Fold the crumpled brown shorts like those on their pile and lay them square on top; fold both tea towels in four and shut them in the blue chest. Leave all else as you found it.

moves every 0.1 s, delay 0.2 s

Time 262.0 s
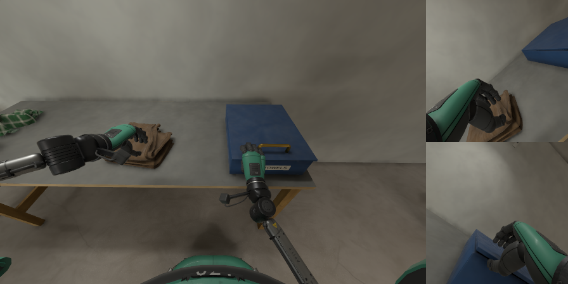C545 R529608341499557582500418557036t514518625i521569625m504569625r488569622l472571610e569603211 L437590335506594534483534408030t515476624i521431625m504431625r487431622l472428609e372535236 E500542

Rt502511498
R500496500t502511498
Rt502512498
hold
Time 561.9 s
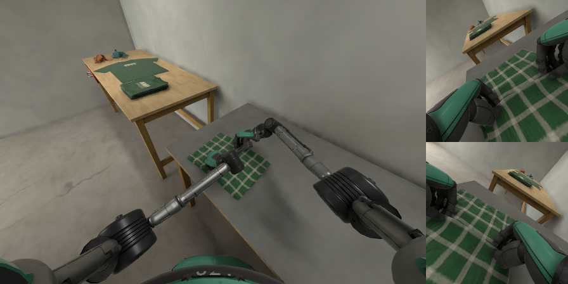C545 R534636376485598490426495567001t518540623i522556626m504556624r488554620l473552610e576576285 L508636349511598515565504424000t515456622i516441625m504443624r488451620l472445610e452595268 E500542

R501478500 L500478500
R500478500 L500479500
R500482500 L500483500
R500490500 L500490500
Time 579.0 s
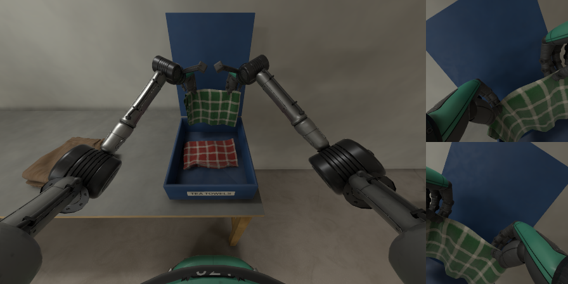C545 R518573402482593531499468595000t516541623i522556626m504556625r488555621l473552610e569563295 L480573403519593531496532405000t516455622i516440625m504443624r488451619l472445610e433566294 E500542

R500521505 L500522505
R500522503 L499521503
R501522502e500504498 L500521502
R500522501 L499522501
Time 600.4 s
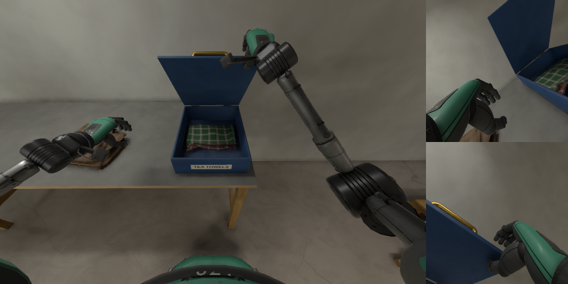C545 R528536384499562578498422562044t515516625i521575625m504575625r488576622l472578609e583576283 L419588347508585553487553416039t515480624i521426625m504426625r487425622l473424610e377560224 E500542

R501521479502501500500t501515497i500494499m500497499r500496500e509515480
R501522480t500501500i500501500m500499500r500502500l500502500
R500523480502500500500i500502501r500504500l500504500
R500524481t499495501
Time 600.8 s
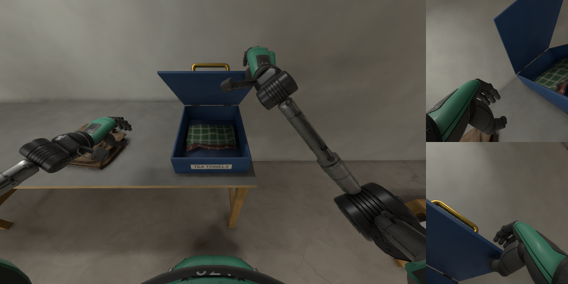C545 R528545375499560580499420560033t516524623i521571624m504573625r488570622l472572609e586582274 L419588347508585552487553416039t515480624i521426625m504426625r487425622l473424610e377560224 E500542

R501524482502500500500
R501525483t500502500r500499500l500499500
R501526484502500500500t500508499i500497500m500499500r500494500l500494500
R501526484t500513498i500495499m500498499
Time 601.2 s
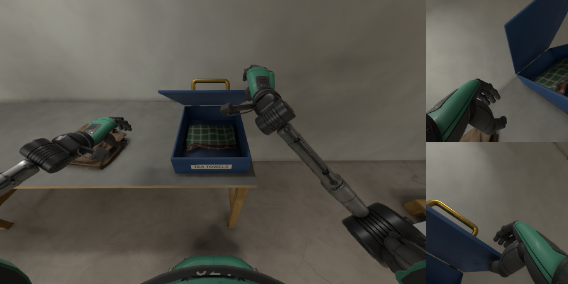C545 R528554367499558582499418558042t515516625i521574625m504573625r488574622l473576609e589588265 L419588347508585553487553416039t515480624i521426625m504426625r487425622l473424610e377560224 E500542

R501526485t501519496i500493498m500496499r500496500l500496500e507508478
R500526486t500502500i500501500m500500501r500504500l500504500e506506479
R500527487501500500500m500501501e505506478
R500528487t499495501r500503500l500503500
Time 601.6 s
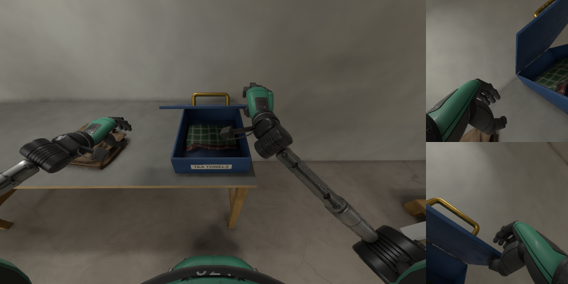C545 R529565360499557582499418557028t515526623i521568624m504571624r488568622l473570609e592592255 L419588347508585553487553416039t515480624i521426625m504426625r487425622l473424610e377560224 E500542

R501529488
R501528489t500503500m500499500r500498500l500498500
R500528489t500508499i500498500m500498500r500494500l500494500
R500529489t501513498i500495499m500497499e502504482
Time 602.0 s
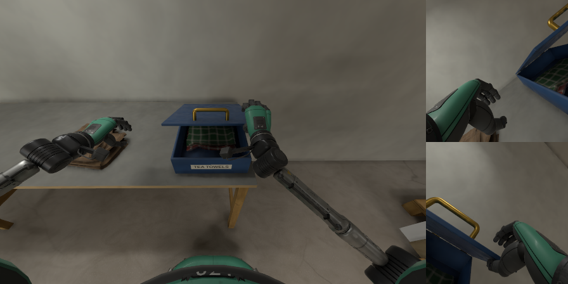C545 R529577355498556583499417556039t515518625i521572625m504572625r488572622l473574609e593594246 L419588347508585552487553416039t515480624i521426625m504426625r487425622l473424610e377560224 E500542

R500529489t501516497i500493499m500497499e502503484
R501529490t500501500i500501500m500499500r500502500l500502500e501502485
R500528490t499496501m500501501r500505500l500504500e499502485
R500527490499500500500t499494501l500504500e499501486
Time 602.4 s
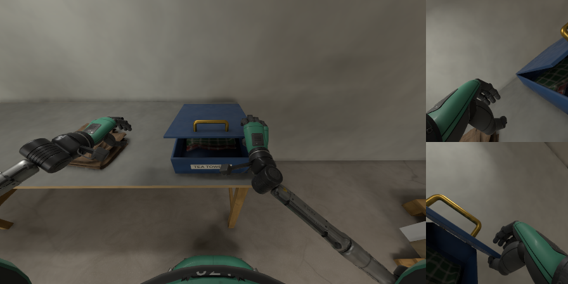C545 R529589350498556583499417556025t516528623i521566624m504569625r488567622l473569609e593596238 L419588347508585552487553416039t515480624i521426625m504426625r487425622l473424610e377560224 E500542

R500523491498500500500e500501490
R500516494m500501500
R500508497
Rt500504500
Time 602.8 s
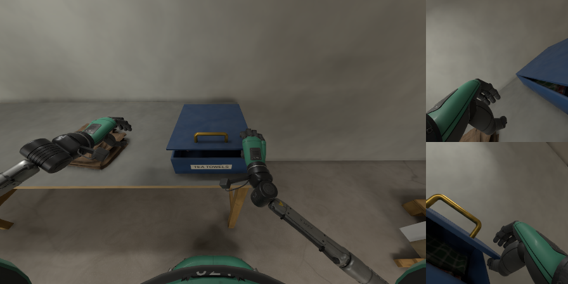C545 R529599347498557582499418557036t515519625i521571625m504570626r488572622l473573609e593596234 L419588347508585553487553416039t515480624i521426625m504426625r487425622l473424610e377560224 E500542

hold
Rt500506500
hold
R500500499t500507499
R500502498t500508499
R500504497
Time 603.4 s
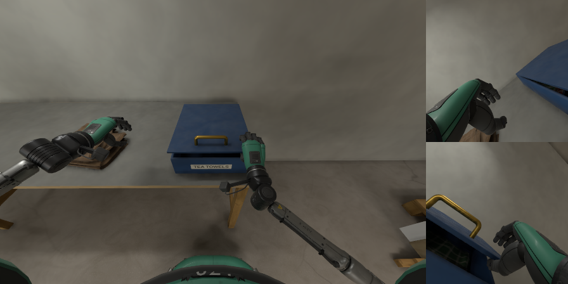C545 R529601346498557582499418557037t515519625i521571625m504571626r488572622l473573609e593596233 L419588347508585552487553416039t515480624i521426625m504426625r487425622l473424610e377560224 E500542

R501506496t501507499
R501506496
R500507496
R500507496t500504499
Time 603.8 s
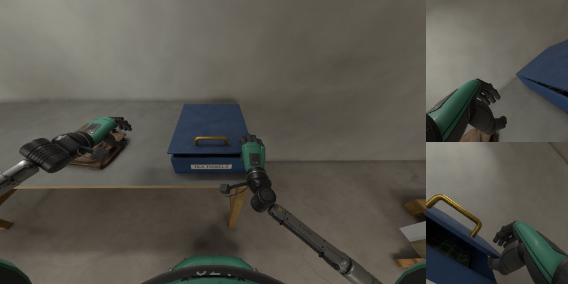C545 R529603345498557582499418557032t515524624i521571625m504571626r488572622l473573609e593596232 L419588347508585552487553416039t515480624i521426625m504426625r487425622l473424610e377560224 E500542

R500507496t500503499
R500507496
R500507497t500502500
R500507498
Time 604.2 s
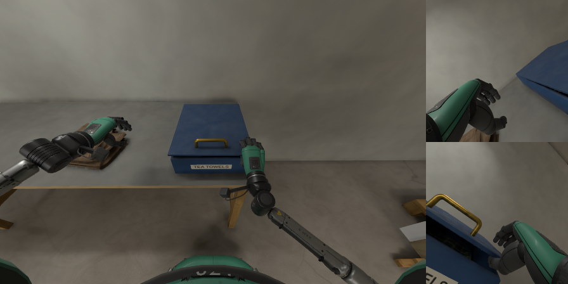C545 R529606344498557582499418557032t515525624i521571625m504571626r488572622l473573609e593596230 L419588347508585552487553416039t515480624i521426625m504426625r487425622l473424610e377560224 E500542

R500507498t500502500
R500507498
R500508499
R500509499
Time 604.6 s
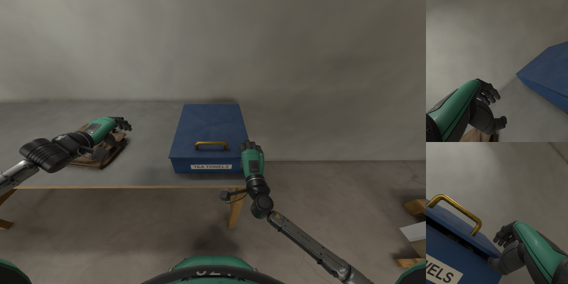C545 R529609343498557582499418557031t515525624i521571625m504571626r488572622l473573609e592597230 L419588347508585552487553416039t515480624i521426625m504426625r487425622l473424610e377560224 E500542

R500510499t499497501
R500510499t499493501
R500510498t499489502
R500508497t500485503
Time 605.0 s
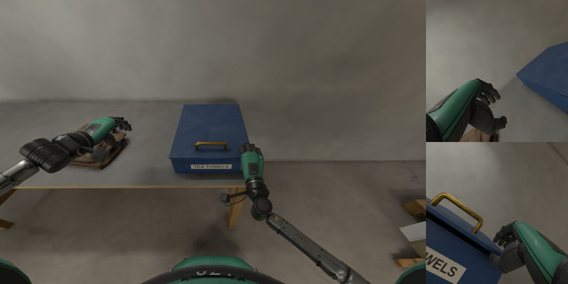C545 R529611342498557582499418557022t515534622i521571625m504571626r488572622l473573609e592597229 L419588347508585553487553416039t515480624i521426625m504426625r487425622l473424610e377560224 E500542

R500507496t500481504
Rt500477504
Rt499474504
Rt499483502
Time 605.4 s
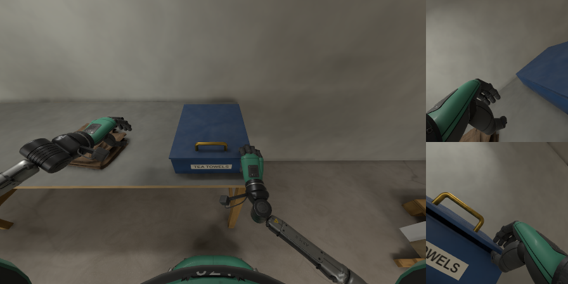C545 R529612341498556583499417556020t516537621i521571625m504571626r488572622l473573609e592597228 L419588347508585553487553416039t515480624i521426625m504426625r487425622l473424610e377560224 E500542

Rt500502500
Rt500509499
hold
R501499499
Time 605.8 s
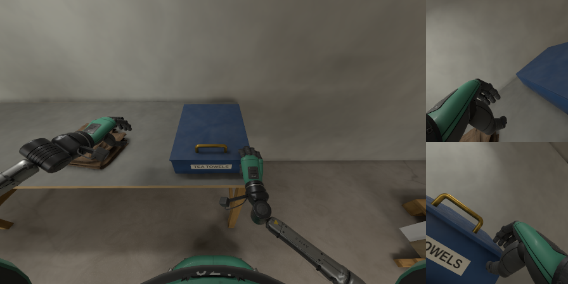C545 R529614341498557582499418557040t515516625i521571625m504571626r488572622l473573609e592597228 L419588347508585552487553416039t515480624i521426625m504426625r487425622l473424610e377560224 E500542

Rt500502500
hold
hold
R500500495t500494500i500506500m500506500r500506500l500506500 L502499499t500506500i500494500m500494500r500495500l500494500
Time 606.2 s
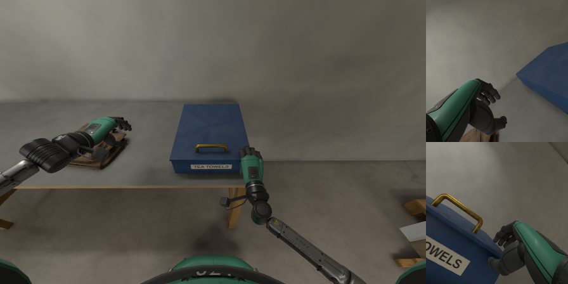C545 R529614340498557582499418557033t515523624i521571625m504571626r488572622l473573609e592597228 L419588347508585552487553416039t515480624i521426625m504426625r487425622l473424610e377560224 E500542

R501499490t500497500i500503500m500503500r500503500l500503500 L504498499t500503500i500497500m500497500r500497500l500497500
R503498483t500492500i500507500m500507500r500507500l500507500 L507497498t500508500i500493500m500493500r500493500l500493500
R507496481t500489500i500510500m500510500r500510500l500510500 L509495497t500511500i500490500m500490500r500489500l500490499
R512495483499500500500t500485500i500515500m500515500r500514500l500515499e517487490 L510495496t500516500i500485500m500485500r500485500l500486498
R518493488t500483500i500517500m500517500r500517500l500515497e520485493 L510495497501500500500t500517500i500485500m500483500r500483500l500486496
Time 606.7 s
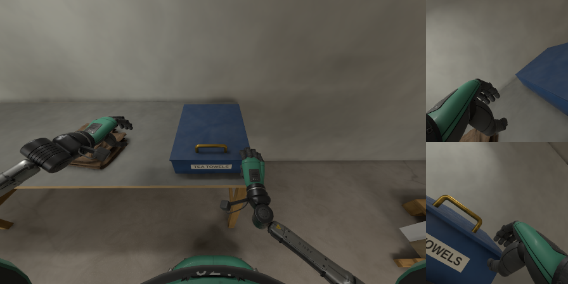C545 R530613336498557582499418557045t515517625i521576625m504577626r488578622l473579609e595595224 L421587347508585552487553416051t515486624i521420625m504420625r487420622l472417610e377561224 E500542

R521493492t500484500i500515500m500515500r500515499l500512496e521484494 L509496497t500512500i500488500l500491496
R522495495499500500500i500510500e520483495 L508497497
R523494497 L506496497
R523494498 L507496497501501500500
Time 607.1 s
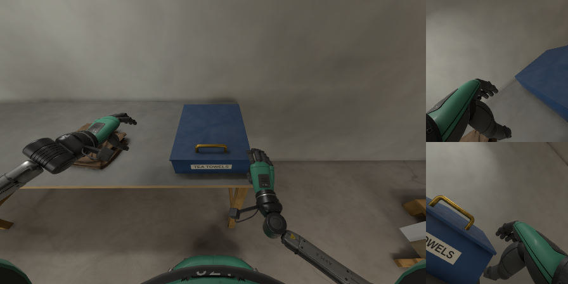C545 R537611331498558581499419558085t515497625i521597625m504597626r488597622l473597606e603588221 L424585345508584553487554417088t515505624i521402625m504402625r487401622l473404606e378563224 E500542

R523493499499500500500 L508496497
R523493500 L508496497501500500500
R523494501 L508496498
R523494501499500500500 L508496498501500500500
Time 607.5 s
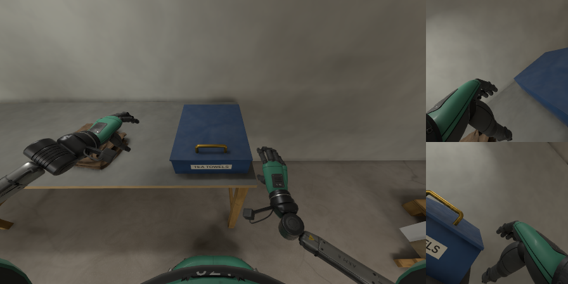C545 R547609330498559581499419559091t515494625i521600625m504599626r488599621l473599605e611580220 L427584344509584554487555417090t515506624i521401625m504401625r487401622l473404606e378564224 E500542

R522494501 L508496498
R522493501 L507497497501500499500
R522493501499500500500 L507497497
R523493501e517470507 L508496497501500500500
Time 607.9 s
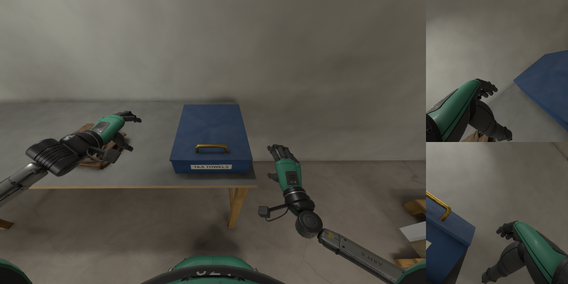C545 R556606331498560580499420560091t515494625i521600625m504599626r488599621l473599605e617571220 L430583343508583555487556418090t515506624i521401625m504401625r487401622l473404606e379566224 E500542

R523493501 L508496498
R522493502499501499500 L508497498501500500500
R518494502 L506497499
R513496501499500500500 L504498499
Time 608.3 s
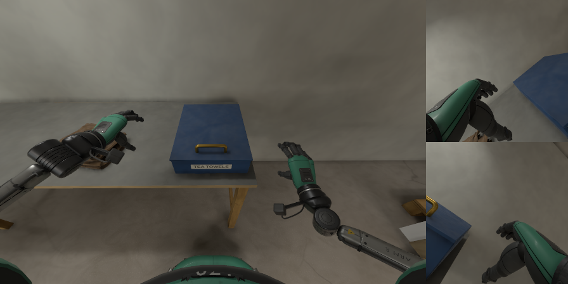C545 R566603331498561579499421561091t515494625i521600625m504599626r488599621l473599605e624559223 L434581342509582556487557419090t515506624i521401625m504401625r487401622l473404606e380568225 E500542

R507498500
hold
hold
hold
